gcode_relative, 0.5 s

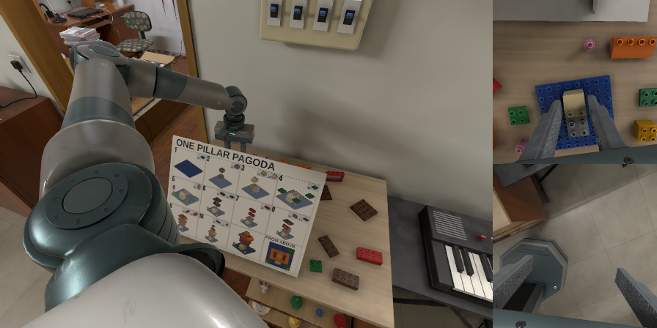R 432 -292 1104, 0 0 -100, 0 -100 0, 128. L 462 599 845, 0 0 -100, -65 76 0, 40. Base. Head 52 45. Camera 104 66 1474, 43 56 -71, 79 -61 0

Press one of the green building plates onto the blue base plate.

T1 G91 G1 X-0.3 Y-0.2 Z0.1
T2 G91 G1 X-18.5 Y27.5 Z46.3 A0.0 B0.1 C-1.0 S43.3
